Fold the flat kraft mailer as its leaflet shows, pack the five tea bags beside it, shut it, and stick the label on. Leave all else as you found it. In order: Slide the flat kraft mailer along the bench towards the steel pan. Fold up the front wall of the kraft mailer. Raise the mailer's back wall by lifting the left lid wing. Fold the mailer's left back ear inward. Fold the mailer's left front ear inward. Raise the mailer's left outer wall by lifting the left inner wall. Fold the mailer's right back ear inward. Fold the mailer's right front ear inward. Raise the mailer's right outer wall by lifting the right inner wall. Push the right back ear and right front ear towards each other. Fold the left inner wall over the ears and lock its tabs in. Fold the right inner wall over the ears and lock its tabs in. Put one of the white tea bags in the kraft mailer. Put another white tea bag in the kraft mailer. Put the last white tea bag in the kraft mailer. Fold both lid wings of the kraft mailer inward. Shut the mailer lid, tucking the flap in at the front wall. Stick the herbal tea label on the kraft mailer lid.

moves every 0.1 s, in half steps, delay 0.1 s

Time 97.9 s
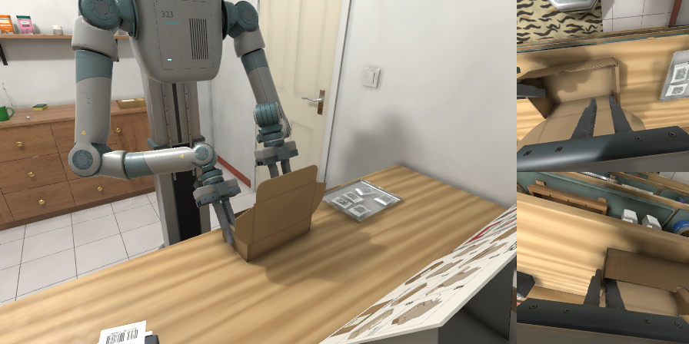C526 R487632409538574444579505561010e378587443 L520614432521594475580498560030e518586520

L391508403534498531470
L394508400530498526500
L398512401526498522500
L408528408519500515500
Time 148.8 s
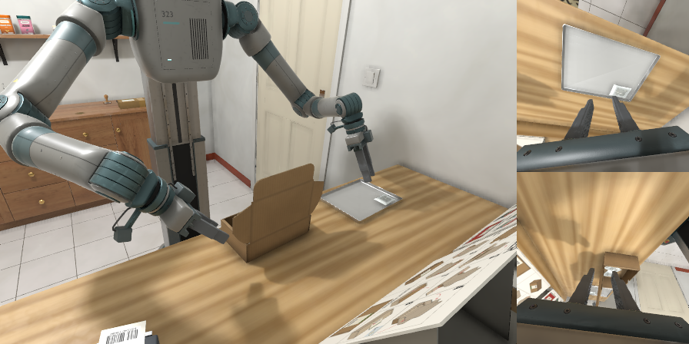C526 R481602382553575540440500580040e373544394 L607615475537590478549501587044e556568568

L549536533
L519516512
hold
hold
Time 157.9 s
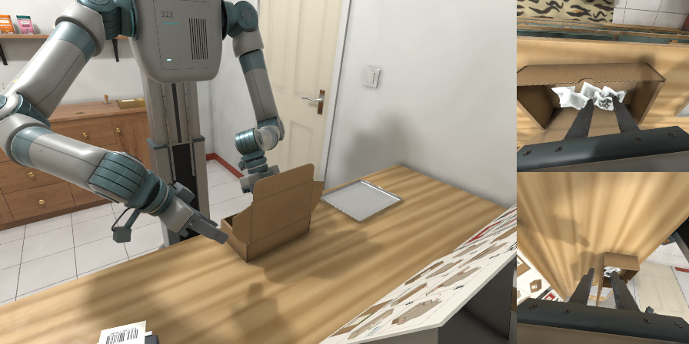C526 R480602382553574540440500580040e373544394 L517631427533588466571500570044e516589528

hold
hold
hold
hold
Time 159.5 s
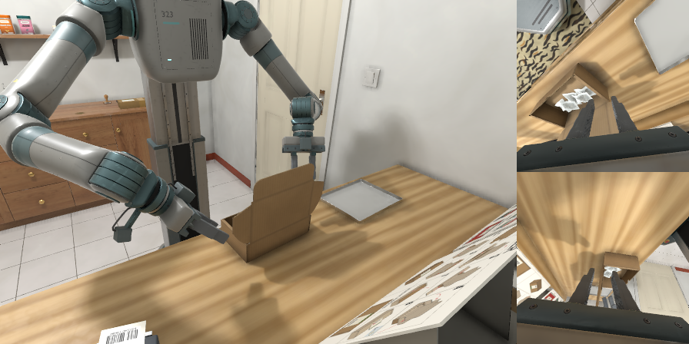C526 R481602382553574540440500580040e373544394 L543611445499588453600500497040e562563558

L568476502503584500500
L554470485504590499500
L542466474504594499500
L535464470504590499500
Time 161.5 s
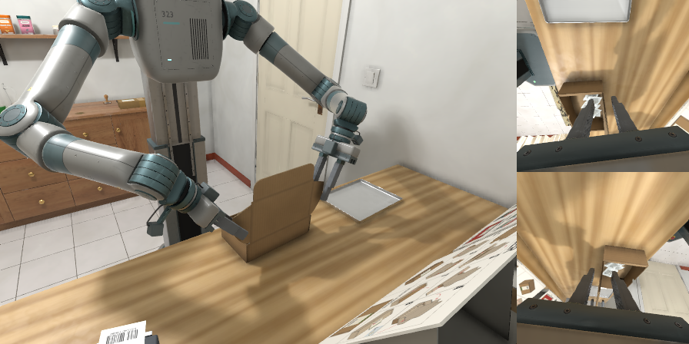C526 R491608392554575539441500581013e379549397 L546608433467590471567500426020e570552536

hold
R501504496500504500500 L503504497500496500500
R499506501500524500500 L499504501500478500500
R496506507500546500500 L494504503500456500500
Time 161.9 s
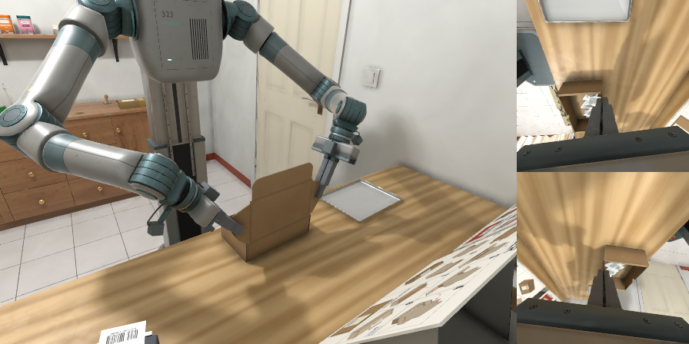C526 R491608392554575539442500582002e378550397 L546608433468590470568500427002e570552536

R492506514500564500500 L490502507500438500500
R490506519501572501500 L486504509500430500500
R492506520501574501500 L485504507500428503500
R496508521501574501500 L486504503500428503500
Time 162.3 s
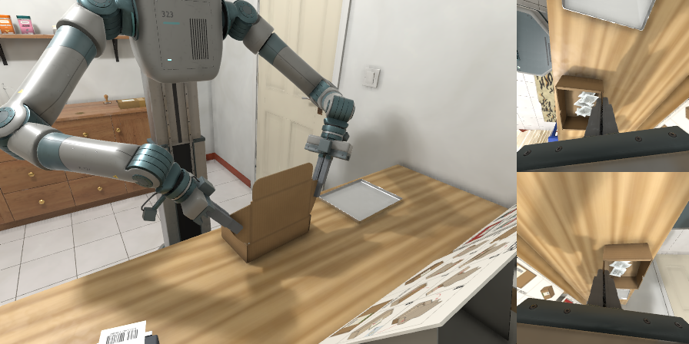C526 R490608394564575518472500596002e365553401 L544608435479590461588500452002e568556543

R500508520500574500500 L486504500499428501500
R503508520499574499500 L486504500496430499500
R503510523496574493500 L482506502490430496500
R503512523490572487500 L480508503484432493500
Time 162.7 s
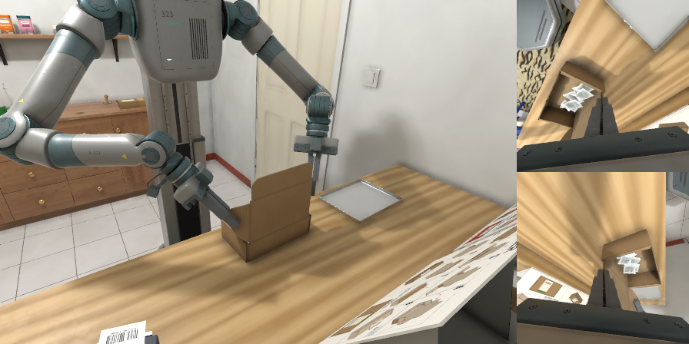C526 R490608398567574490513501599002e362564412 L542608436497589455599499490002e562563546

R502516524487570482500 L477510503477434492500
R502518524484568476500 L476512505473436490500
R503518523484568473500e524606676 L476514505467438491500
R505520524484566471500 L477516503465440491500
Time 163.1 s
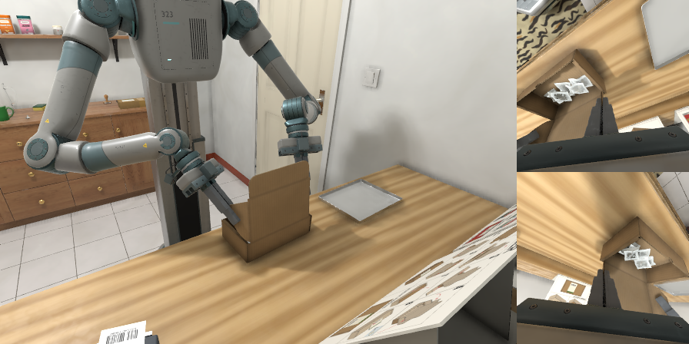C526 R490609402564564458551506586002e366582436 L538609437520583447596495528002e548575549

R505522521484564468500 L479518502460442492500
R503522520483560463500 L480520500457446492500
R497526517477544461500e509542674 L483524506453462485500
R492530517467526459500e485524644 L485526510450480477500
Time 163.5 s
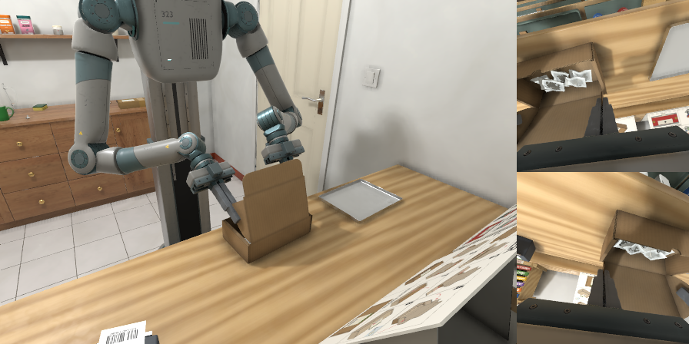C526 R491611406555547431578501563002e373594465 L535611437542570442582499558002e529587554

R489530514461512465500 L489526511453494471500
R489530511463504469500 L492526511460500472500
R492530509469502475500 L493526510466500475500
R494530506471502478500 L496526507469500478500
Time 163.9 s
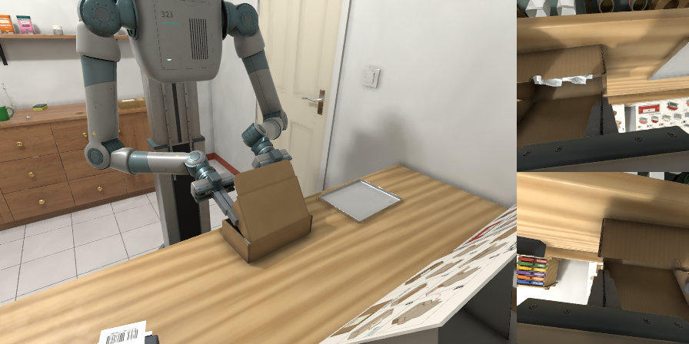C526 R489614408556521420582498557002e370595478 L533614439553547430579502561002e520589567

R496526504479502482500 L496522504476500482500
R496518501486502489500 L496514501484500490514
R497512500
L499506499
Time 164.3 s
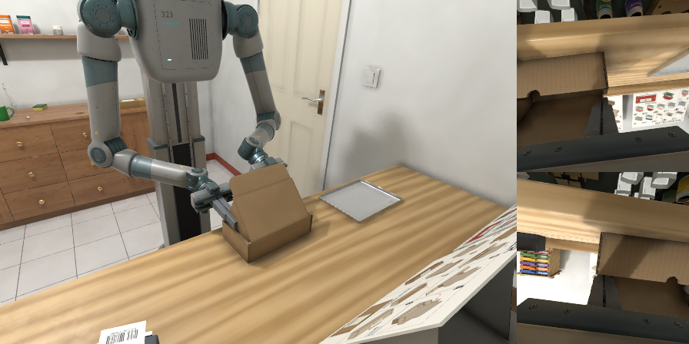C526 R489617409557506418582497557002e371595479 L532617440557533425579503561016e514590571

hold
hold
L485498519
L460486550e481490562
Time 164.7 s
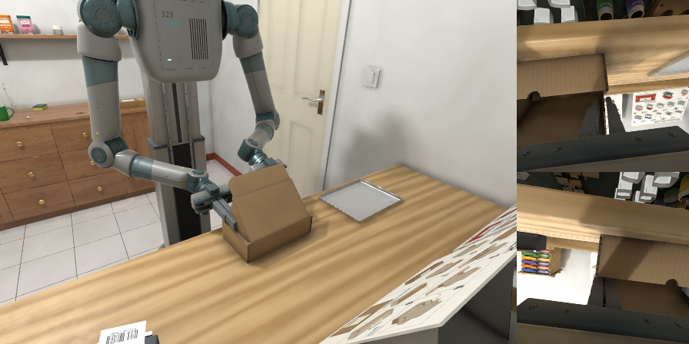C526 R489618409557505418582498557002e371595480 L532617440557532425579503561016e514590572

L440476579503502497500e477482589
L436468594506504497500e483474601
L469464590521516495500
L514464575544530492534
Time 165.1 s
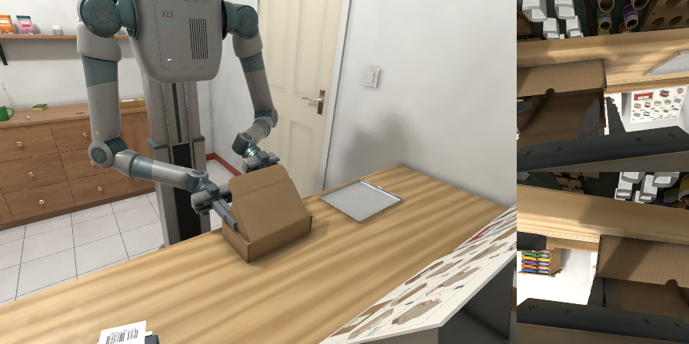C526 R489618409557505418582498557002e371595479 L524613453556533424580502560016e513587584

L550460552562544488500
L563452530575552486500
L554444508578554486500
L535436487575554486500
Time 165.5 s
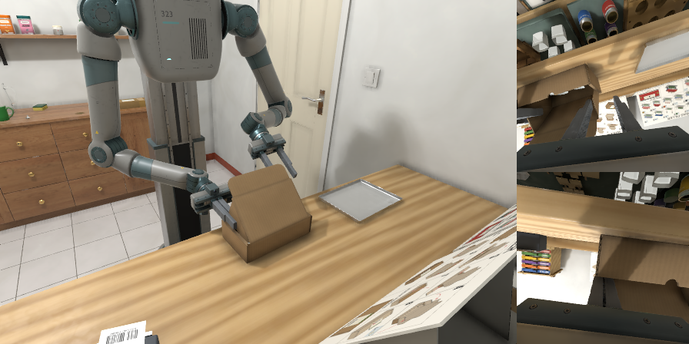C526 R489618409557505418582498557002e371595479 L530606461543554427590480538050e541574583

L518432470572552486500
L511426460571550488500
L508424455571550488500
L498424448569552483500
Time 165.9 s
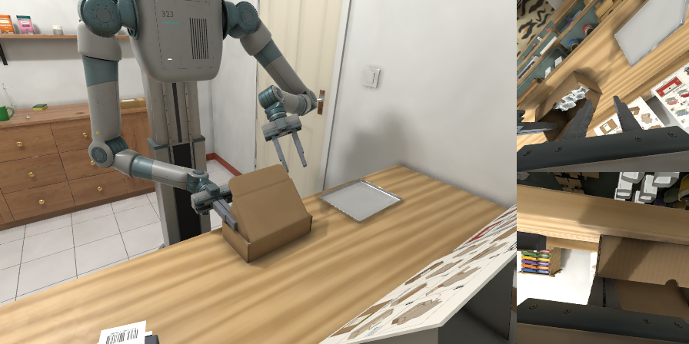C526 R489618409557505418582498557002e371595479 L534595457529577443594466502050e560565559

L485426438566556481500
L458438426553560474500e528432296
L431454416535562470500e521416312
L411472411521562467500e516402326
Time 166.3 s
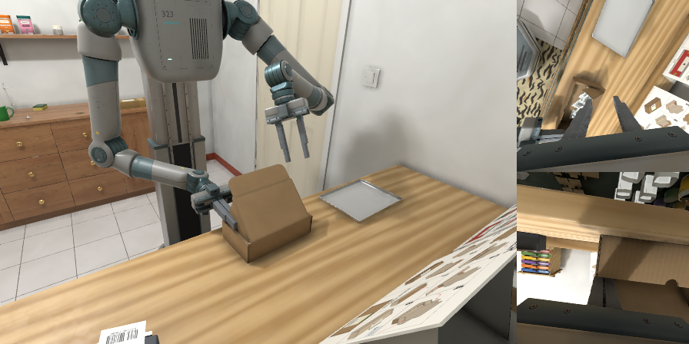C526 R489618409557505418582498557002e371595479 L530584448525590463584461462050e566555527

L400484411512560467500e506394333
L401504415508552472500e489408350
L407526421507540479500e466446375
L431532442504526487500e463480417
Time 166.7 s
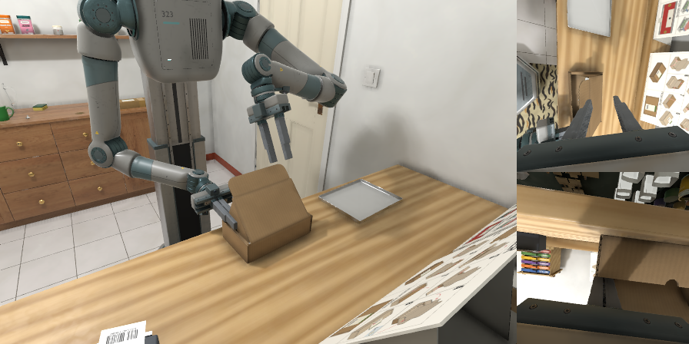C526 R489618409557505418582497557002e371595479 L515581434529587461559452436050e565540502

L458524465
L484512485
hold
hold
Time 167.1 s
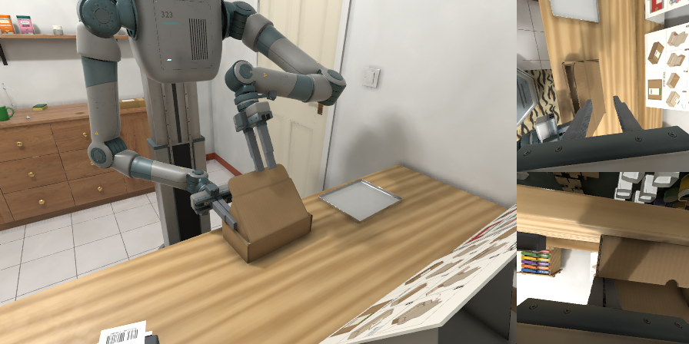C526 R489618409557505418582497557002e371596479 L508584429530587460552450430050e562540497

hold
hold
L499504496
L497504494
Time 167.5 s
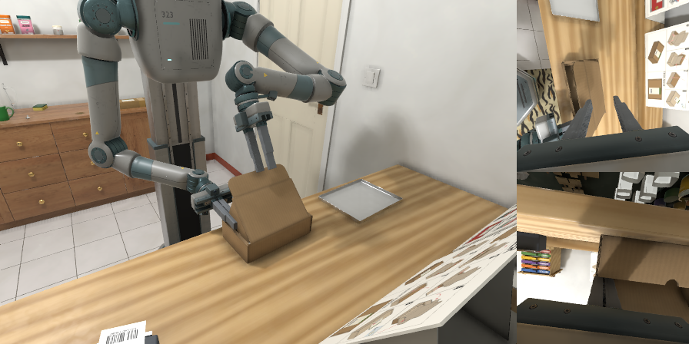C526 R489618409557505418582498557002e371596480 L508584429529587460552450430050e562540497

hold
hold
hold
L496522507
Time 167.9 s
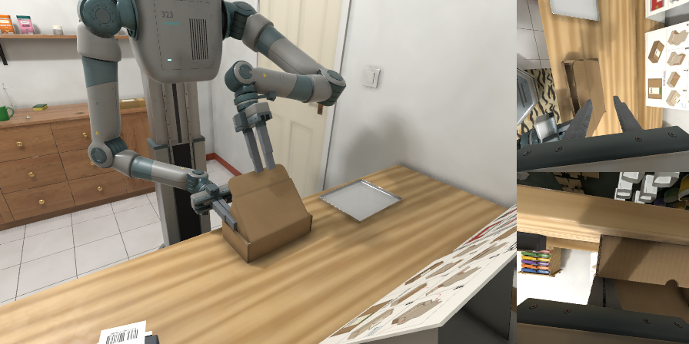C526 R489618409557505418582498557002e371596479 L507584428529587460552450430050e561540496

L489538517500502500500
L485554524
L485560521
L489566514
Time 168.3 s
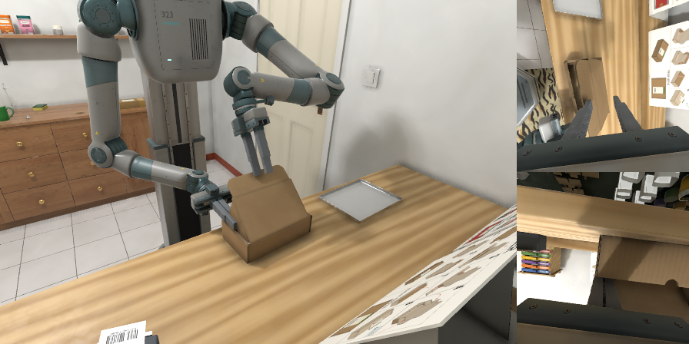C526 R489618409557504418582498557002e371595479 L505590431529587459551450430050e560544499

L499574504
L510574490
L518570479
L528564466503500500500
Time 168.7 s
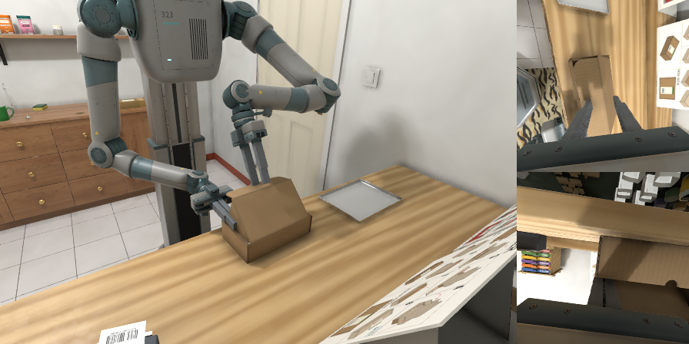C526 R489618409557505418582498557002e371596479 L505600431528587459551450430050e559548502

L531556460504500501500
L525542466
L517526477501500501469
hold
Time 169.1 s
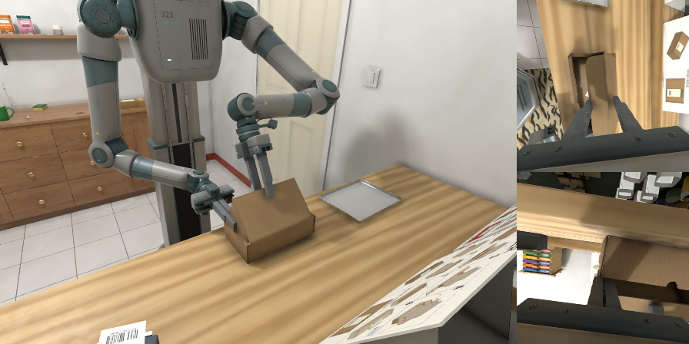C526 R489618409556505417583498556002e372596480 L509607427528588461552452429034e559549502

hold
R500504500501498499500
R500504500501498499510
hold
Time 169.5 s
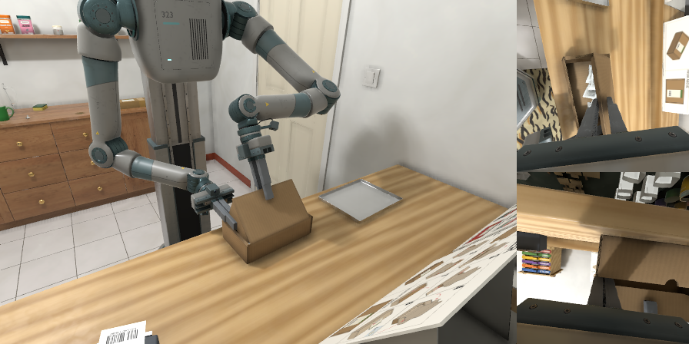C526 R489618409557505418582498557004e371596480 L509607427528588461552452429020e559549502

hold
hold
R497504503
R478502529
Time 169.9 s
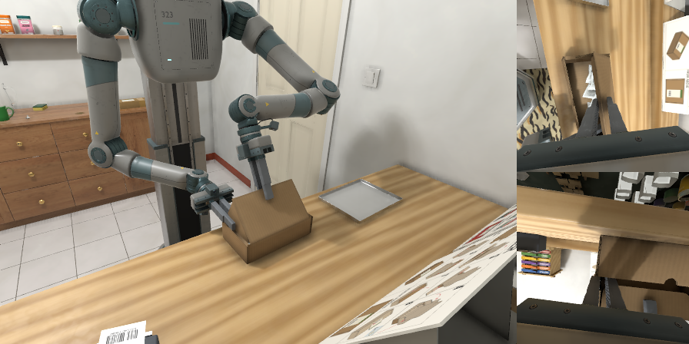C526 R489618409557505418582497557012e371595479 L509607427528588461552452429020e559549502

R454500561
R432498593
R424496604
R442498580
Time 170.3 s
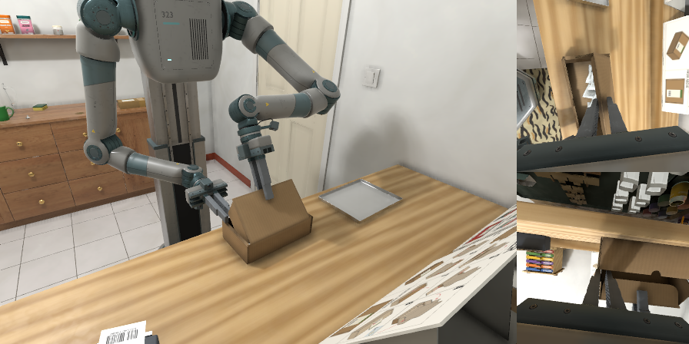C526 R480617422557506418582497557012e361594487 L509607426528588461552452429020e559549502

R468500544
R489502514
hold
hold
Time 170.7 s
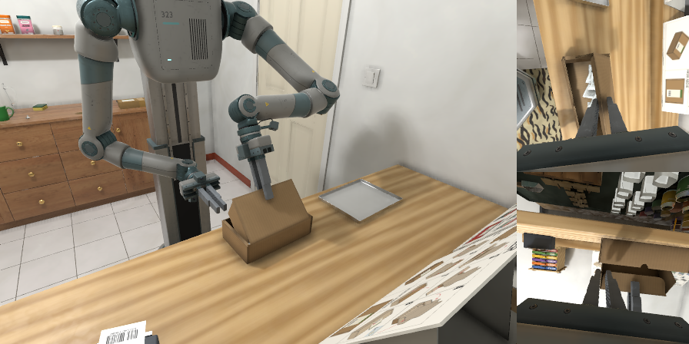C526 R476617427557505418582497557012e357593491 L509607427528588461552452429020e559549502

hold
hold
hold
R453494499497502509500 L499518501490500493500
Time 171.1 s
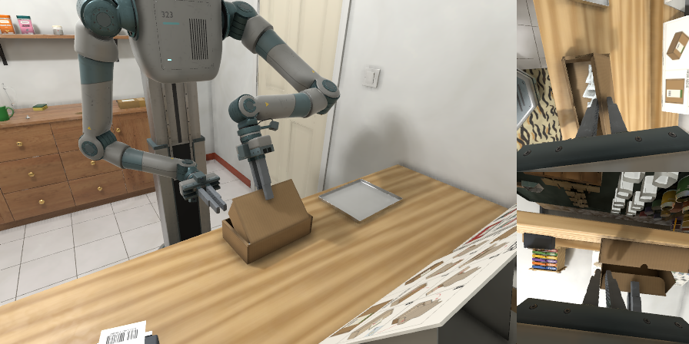C526 R475617428557505418582497557012e357593491 L509607426528588461552452429020e559549502

R407486496493504518500 L494530506481500485500
R372480471486506537500 L489540511473500479500e479540522
R365480438481508554500e388452497 L487546513470500476500
R378482404477512567500e409458481 L489550511467500476500
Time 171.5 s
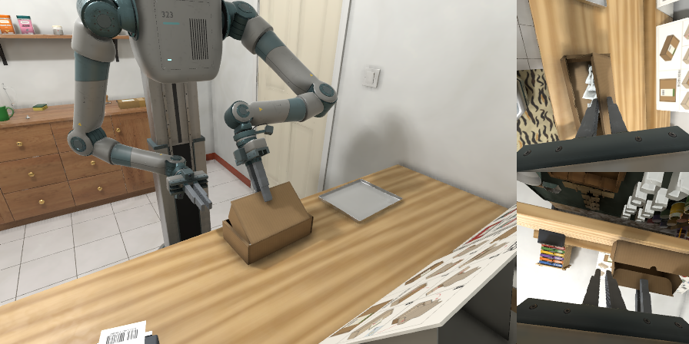C526 R459614425554510416582514555012e343588492 L508611428536579450546439436021e557554505

R394486383474514572500e433468466 L490550510470500479500
R422492362471514575500e467486451 L492540511484500490500
R448498349473514577500e496498435 L492530511504502504504
R474502341473514577500e524510420 L493522510524502518500
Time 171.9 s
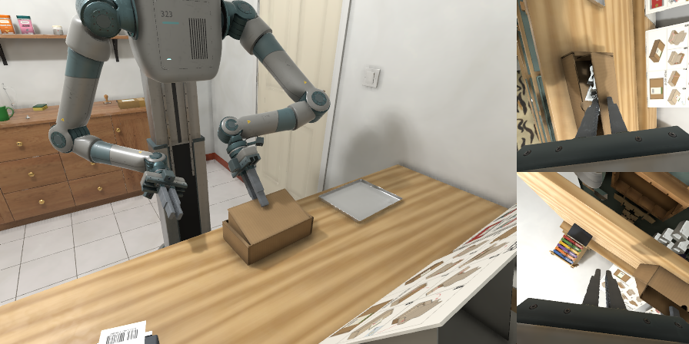C526 R445612408544516412575548546012e336585486 L506616430542569441541428444022e553559508

R491506337474514575500 L493518510536500526507
R499508335473514574500 L492516511543500531500
R503510333474514572524 L493512510544500532504
R503514333474514572500e565504404 L493512510544500532500
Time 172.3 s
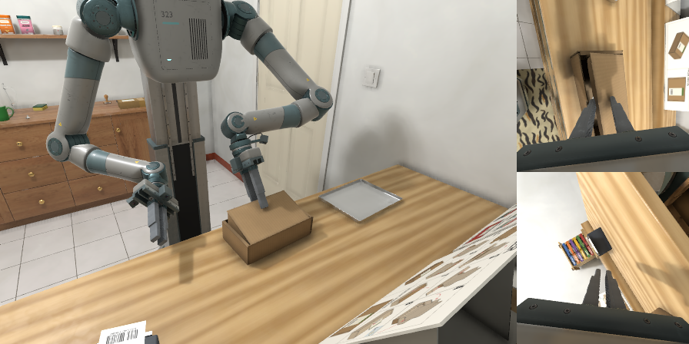C526 R443613378528517406547584529023e347588467 L505619432530586458550448431039e556555506

R503520333477514572500 L494512509543500531500
R502530337477512572500 L494514509543500531500
R501536347478512568500 L496514507540500531505
R500532391484508551500 L497516506539500529500
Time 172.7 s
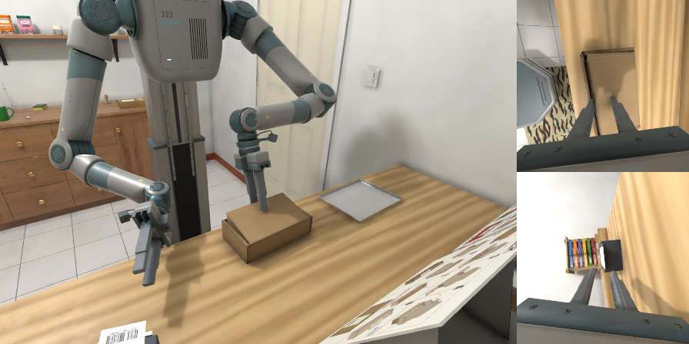C526 R443616352515513402512598514036e360588451 L504620433515597479556474422044e557552503

R501520439 L500514503536500526500
L499514501530500524500
L499514501527500521500
L500514500519500515500
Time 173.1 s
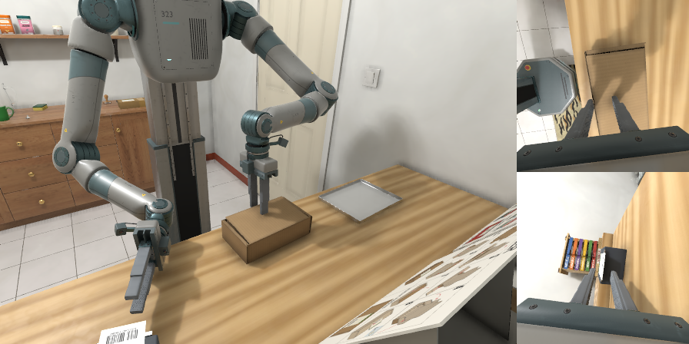C526 R442618345511510401499599510036e364587447 L503621434502600497559497419044e557550500

R503504497 L501516499513500510500
hold
L506506497503500503460
L515474493497500506460
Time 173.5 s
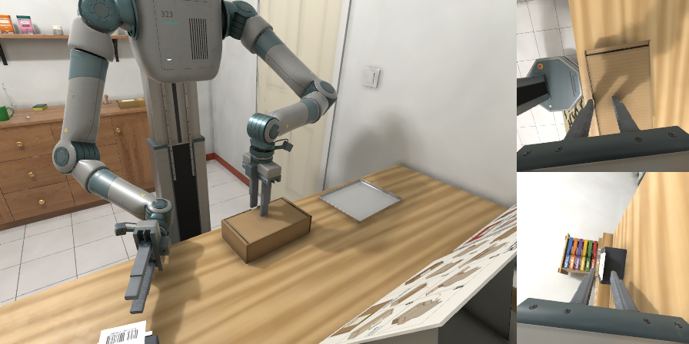C526 R442618345511511401499599510036e365587447 L503622434497600502558503419039e556549499

L532442487490500510461
L562426474486500512500
L587434465485500513500
L607446459486500514500
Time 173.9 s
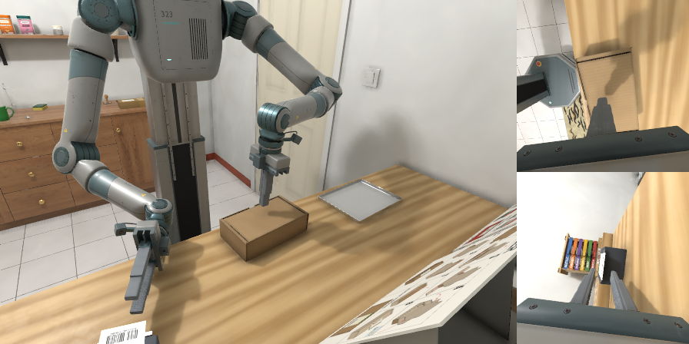C526 R442618345511511401499599511036e365587447 L511613431492600497558502419000e563545503

L610454456486500514500
L582468465
L545484480
L517496491497500503500
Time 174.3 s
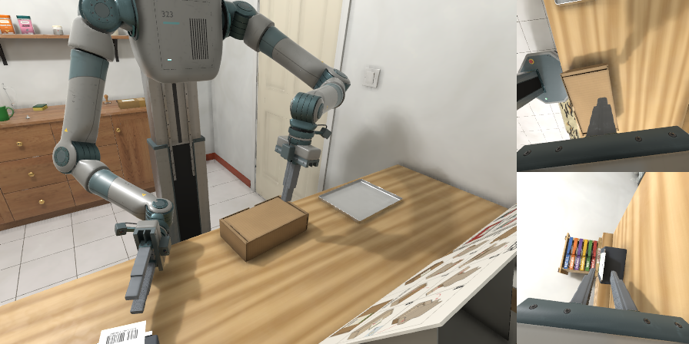C526 R443618345511511401499599511036e365587447 L524606426485599491558501419000e568540508

hold
L503502497
hold
hold
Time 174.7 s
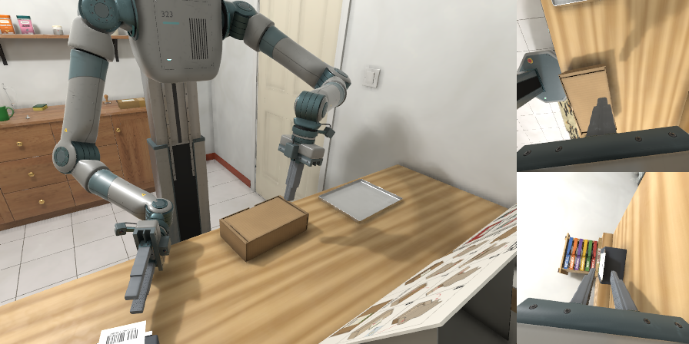C526 R442618345511511401499599511036e364587447 L525606426485598490558501419000e569540508

R505508469 L503504497
R508512440
R509512425
R510512432
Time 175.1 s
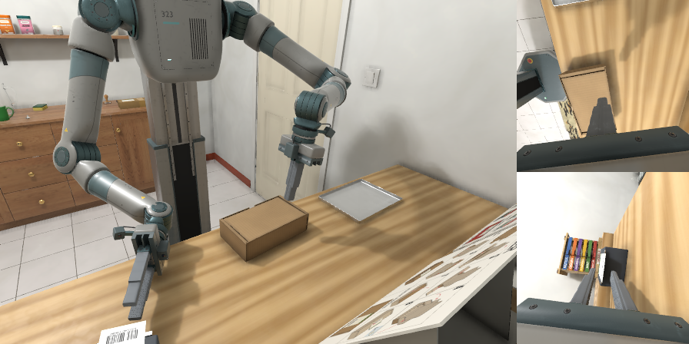C526 R443619338511510401499599510036e368586443 L525606426485598490558501419000e569540508

R508510455
hold
R501506490
hold
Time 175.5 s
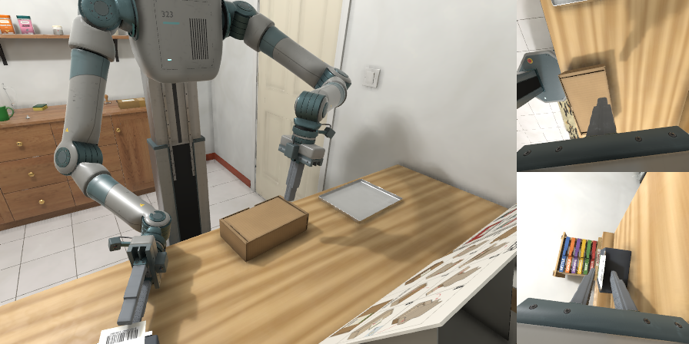C526 R444620333511510401499599510036e370585440 L525606425485598490558501419000e569540508

hold
R501504499500500500464
hold
R501504499
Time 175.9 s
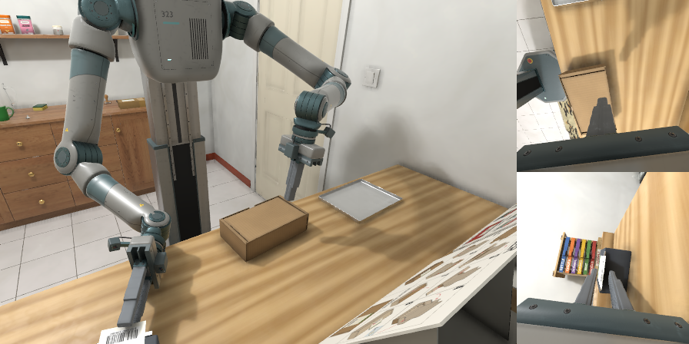C526 R444620333511510401499599510001e370585440 L525606425485598490558501419000e569540508

hold
hold
hold
hold
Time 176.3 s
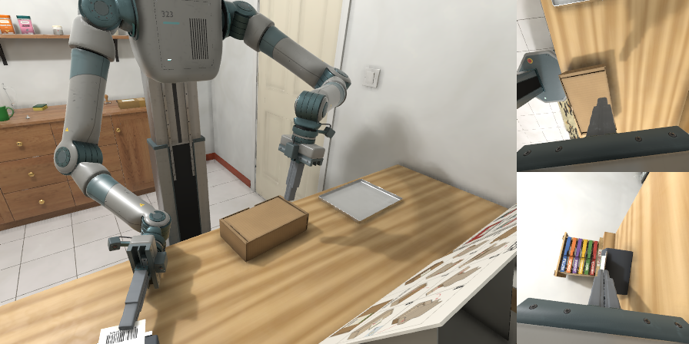C526 R444619333511509401499600509000e370585440 L525606426485598490558501419000e569540508

R500502508501502499500
R499494518497502497500
R498482531494500497500
R498470540490500499500e461504523
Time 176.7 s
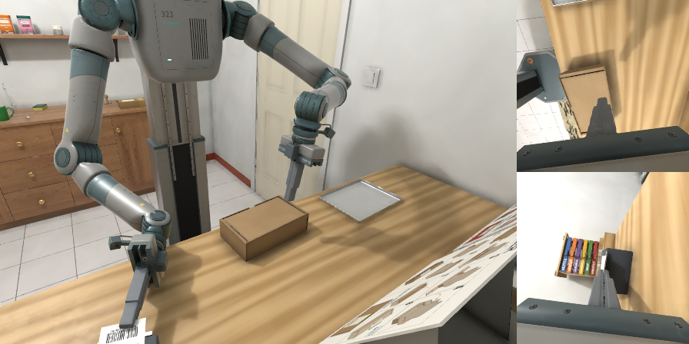C526 R444618335511508401500600508000e369586442 L525606425485598490558501419000e569540508

R496460541487500499500
R498458542486500497500
R498470531
R499484516493500499500
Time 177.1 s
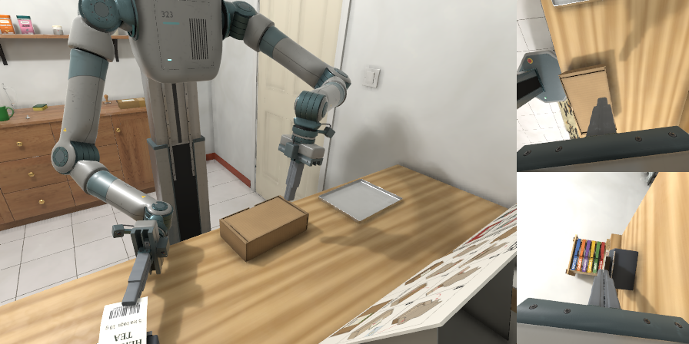C526 R443611342511501401500600502000e365586444 L525606426485598490558501419000e569540508

hold
hold
R501504499
hold
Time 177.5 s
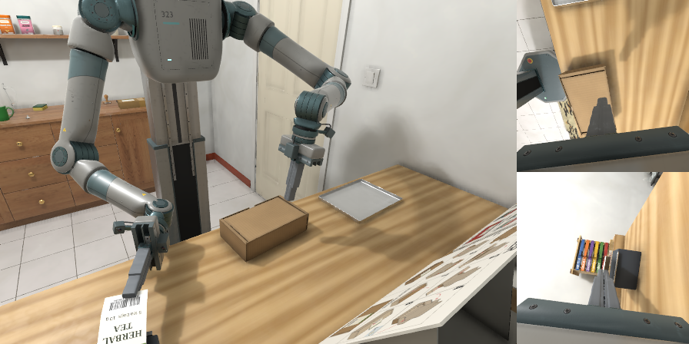C526 R443610342511500401501600500000e365586445 L525606425485598490558501419000e569540508

R514504520500498500500
R538504556500494500500
R559504591500488500500
R575504612500486500500
